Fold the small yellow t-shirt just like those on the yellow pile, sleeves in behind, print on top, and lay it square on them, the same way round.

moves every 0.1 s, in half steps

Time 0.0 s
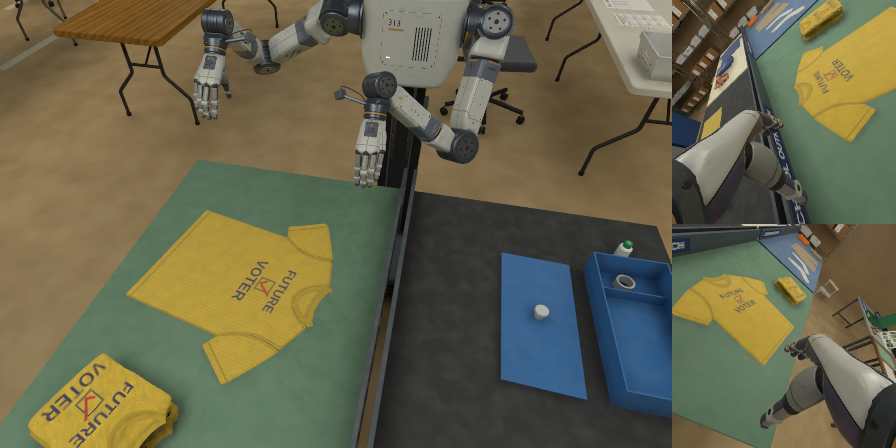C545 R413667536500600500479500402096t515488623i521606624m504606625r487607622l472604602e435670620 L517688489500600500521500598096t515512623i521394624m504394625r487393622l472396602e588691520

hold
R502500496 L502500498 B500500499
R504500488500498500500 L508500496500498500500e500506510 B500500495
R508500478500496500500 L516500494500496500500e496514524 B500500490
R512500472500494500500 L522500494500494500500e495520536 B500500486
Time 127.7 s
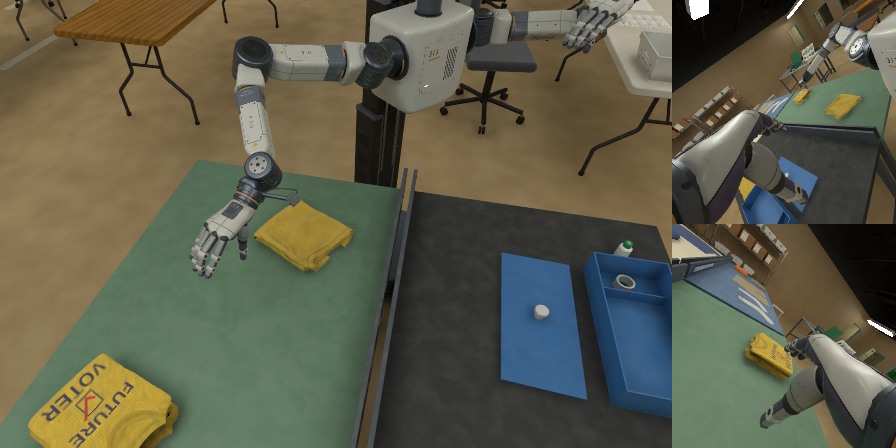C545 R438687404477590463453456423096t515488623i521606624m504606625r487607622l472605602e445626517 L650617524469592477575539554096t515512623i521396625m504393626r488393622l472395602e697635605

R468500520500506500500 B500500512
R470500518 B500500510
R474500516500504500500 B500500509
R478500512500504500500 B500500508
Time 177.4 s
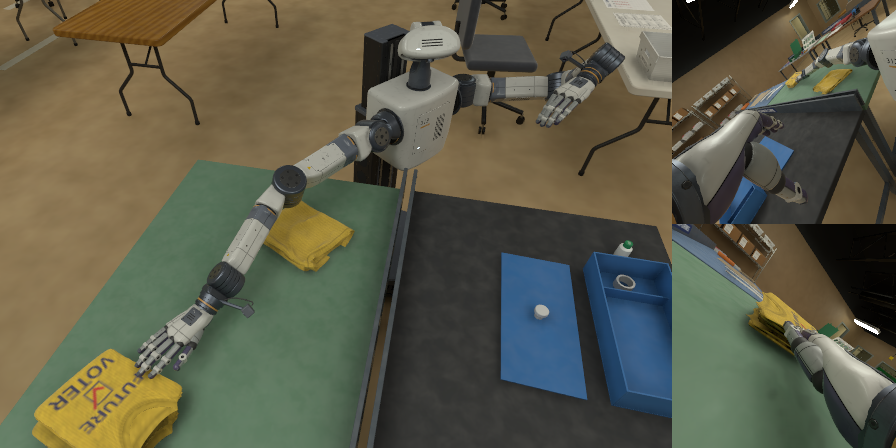C545 R406744373470585456451447431028t555604574i526642599m504653602r482643598l460624584e464702486 L653675528470592476572539557096t515512623i521396625m504393626r488393622l472395602e696693611

R504504504i501499499r500501500
Ri501500499
Ri501500498m500501500r500501500
Ri501501497m500499502
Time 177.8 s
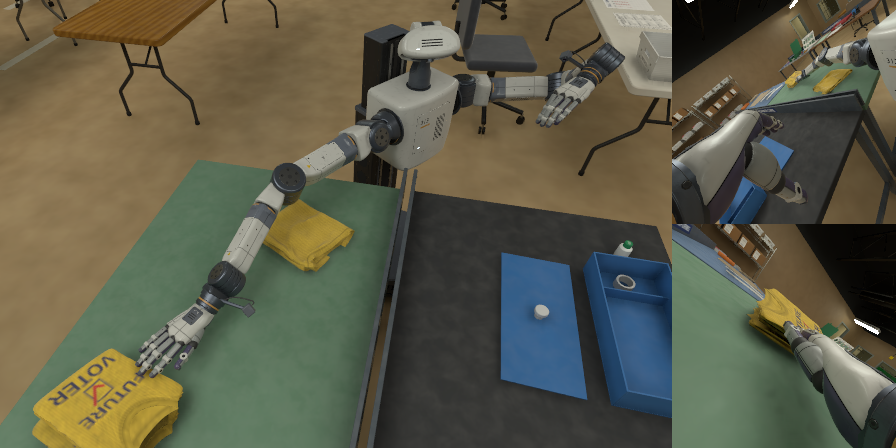C545 R407744374470585456451447431028t555604574i526642599m504653602r482645598l460624584e463701487 L653675528470592476572539557096t515512623i521396625m504393626r488393622l472395602e696693611

Ri501502496m500501500
Ri501502495
Ri501503494
Ri501503494m500498501r500501499
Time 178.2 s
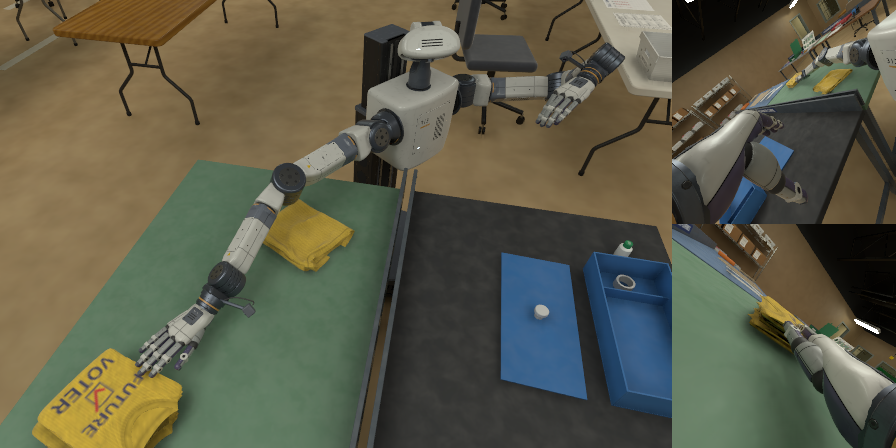C545 R407744374470585457451447430031t555604574i527645596m504655601r482646597l460624584e463701487 L653675528470592476572539557096t515512623i521396625m504393626r488393622l472395602e696693611

Ri501501497m500497502
Ri500500502m500498501
Ri499497505m500498502
Ri499498503r500499501
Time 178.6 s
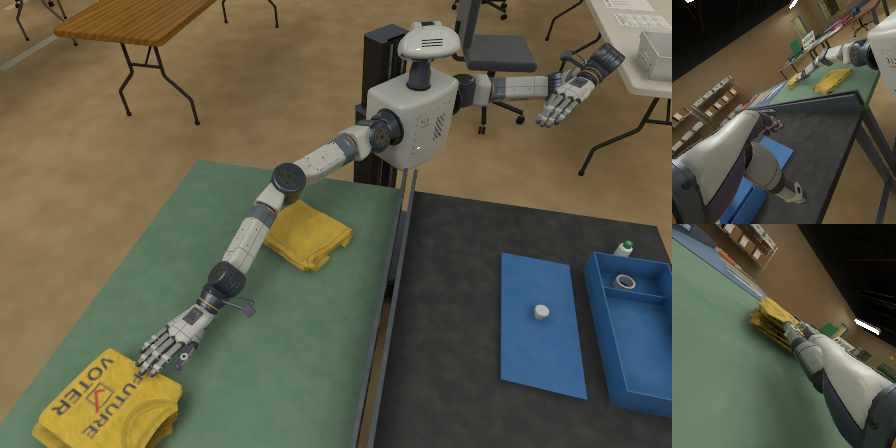C545 R407745374470585457451447430031t555604574i527646594m504654600r482647595l460624584e463701487 L653675528470592476572539557096t515512623i521396625m504393626r488393622l472395602e696693611

Ri499498503r500498502
hold
Rr500499500
Rm500498503r500498502
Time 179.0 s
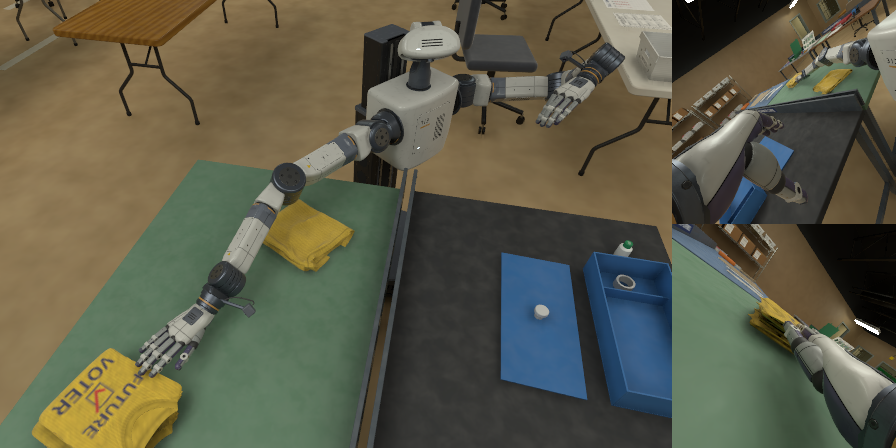C545 R407744374470585457452447430030t555604574i527645595m504654601r482646596l460624584e463701487 L653675528470592476572539557096t515512623i521396625m504393626r488393622l472395602e696693611

Ri500498503r500498502
hold
Rr500498502
Ri499496504r500498502
